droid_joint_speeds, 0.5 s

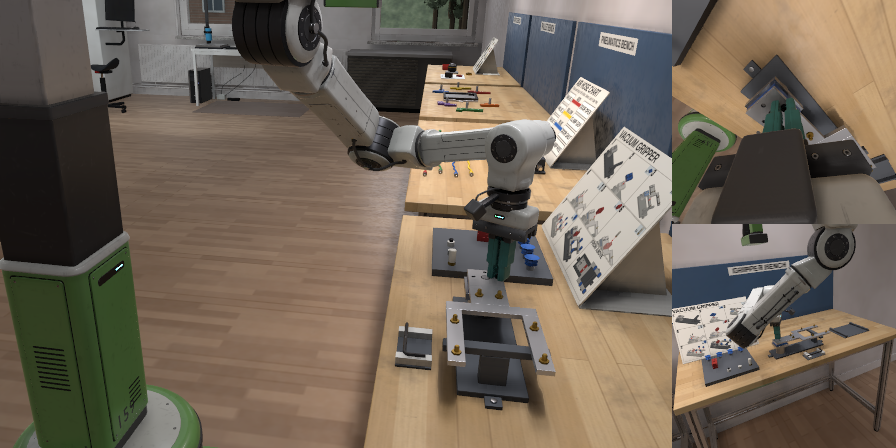R joints -71 51 89 111 -53 -104 -95, 706 48 92, 0 -1 -100, 87 -50 0, 8. Torso joints 540. Base. Camera 583 -906 528, -16 92 -36, 98 18 2

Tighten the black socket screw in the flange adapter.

[0.08, 0.40, 0.29, -0.03, -0.29, 0.38, 1.95, 1.00, 0.000, 0.000, 0.000, 0.000]
